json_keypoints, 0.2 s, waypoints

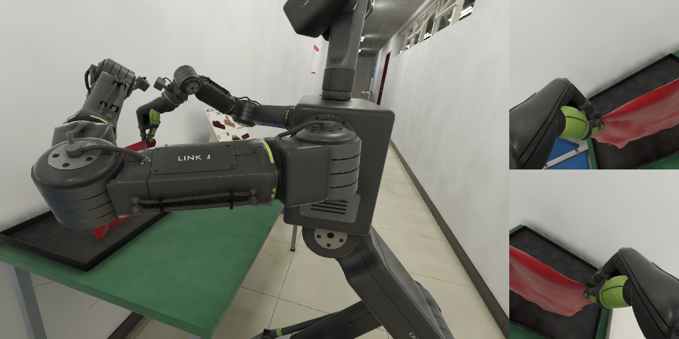R 559 -117 1029, 12 13 -98, 99 -10 10, 0, tips 16 38 126, 19 52 126, 6 45 63, -10 43 56, -22 41 51. L 579 66 1029, 8 -16 -98, -99 10 -10, 0, tips 15 -37 125, 17 -51 126, 6 -45 62, -10 -43 56, -22 -42 51. Base. Camera 71 618 1235, 18 -93 -33, -98 -21 6
{"right": {"points": [544.8, -132.9, 1147.4, 549.0, -115.7, 1028.2, 568.7, -117.8, 1030.3], "thumb": [16.2, 38.1, 125.5], "index": [18.5, 51.9, 125.9], "middle": [6.5, 45.2, 62.6], "ring": [-10.1, 42.5, 55.9], "little": [-21.7, 41.3, 50.9]}, "left": {"points": [568.9, 84.6, 1147.4, 568.9, 66.9, 1028.3, 588.7, 64.8, 1030.3], "thumb": [15.0, -37.5, 125.4], "index": [16.6, -51.4, 125.6], "middle": [6.2, -45.0, 62.5], "ring": [-9.8, -43.0, 55.7], "little": [-21.8, -41.6, 51.0]}, "base": [0.0, 0.0, 0.000]}

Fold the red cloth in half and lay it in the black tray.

{"right": {"points": [544.7, -132.8, 1147.4, 548.9, -115.7, 1028.3, 568.7, -117.8, 1030.4], "thumb": [16.7, 54.7, 120.4], "index": [19.2, 38.4, 121.1], "middle": [6.5, 44.4, 62.7], "ring": [-10.6, 41.9, 56.3], "little": [-21.2, 40.9, 51.4]}, "left": {"points": [568.8, 84.5, 1147.4, 568.9, 66.9, 1028.3, 588.7, 64.8, 1030.3], "thumb": [16.1, -53.0, 120.4], "index": [18.9, -38.6, 121.1], "middle": [6.2, -44.7, 63.1], "ring": [-9.9, -43.2, 55.3], "little": [-21.4, -41.6, 51.1]}, "base": [0.1, 0.0, 0.000]}
